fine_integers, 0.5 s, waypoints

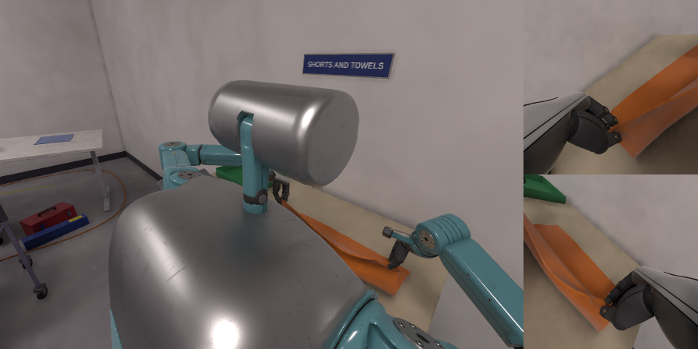R 491 -114 938, -13 16 -98, 94 32 -7, 0, tips 18 42 122, 19 59 125, 3 56 124. L 471 307 947, -7 -18 -98, -100 0 8, 0, tips 16 -42 123, 25 -54 125, 5 -51 124. Base. Camera -110 -242 1438, 60 68 -42, 76 -65 2
49079,-11431,93802,-17198,-23895,-760,10,1804,4229,12178,1890,5885,12498,339,5593,12409,47150,30701,94740,21007,-20827,1106,0,1629,-4177,12314,2467,-5360,12502,475,-5149,12419,0,0,0

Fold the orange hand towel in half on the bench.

52667,-11495,92986,-17212,-23423,349,0,1837,6285,11193,1965,3993,11687,417,4856,12035,50824,30724,93556,20700,-20355,108,0,1848,-6678,11104,1930,-3574,11614,457,-4421,11994,-1,16,0
